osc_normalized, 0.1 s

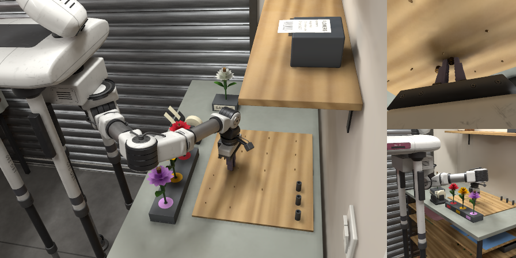R 693 48 32, 0 0 -100, -24 -97 0, 14. Base. Camera 910 -976 997, -26 76 -60, 96 25 -10

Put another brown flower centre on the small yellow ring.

[0.000, 0.000, 0.037, 0.000, 0.000, 0.000, 1.00, 0.000, 0.000, 0.000]
